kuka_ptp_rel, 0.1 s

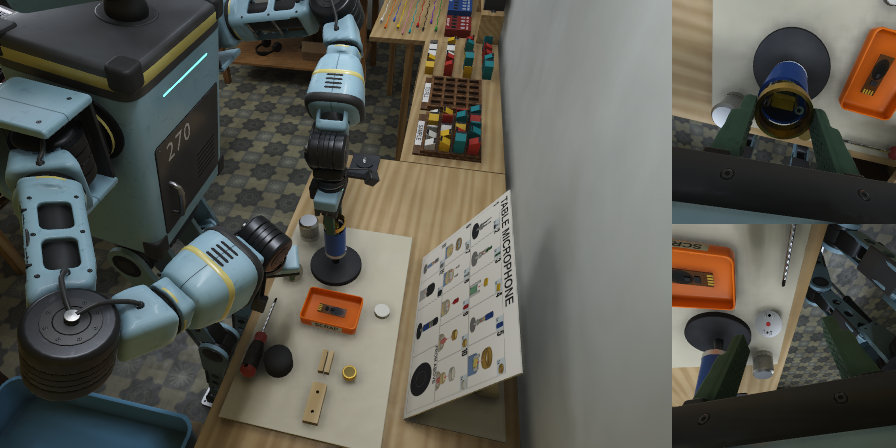R joints 94 56 -107 126 -89 58 -47, 304 -168 161, -17 36 -92, -93 -37 3, 70. L joints 116 3 -124 98 -78 62 87, 391 7 176, 0 10 -100, 0 -100 -10, 50. Torso joints 501. Base. Camera 582 -687 889, -18 68 -71, 97 24 -2

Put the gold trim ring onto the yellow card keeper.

L: PTP_REL {A1 -0.10, A2 0.94, A3 -0.02, A4 0.83, A5 -0.92, A6 -1.31, A7 0.30}
L: GRIP(40.5)
